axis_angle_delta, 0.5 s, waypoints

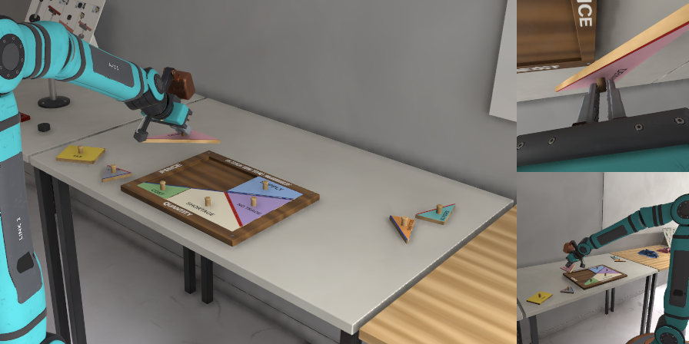R 607 409 103, 62 36 -69, -50 86 0, 12. Base. Camera -124 -1105 776, 48 76 -43, 85 -53 1

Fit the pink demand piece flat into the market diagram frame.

position: 1.9 -4.8 -1.0; rotation: 0.05 -0.21 -0.98 33.6; gripper: 0.0
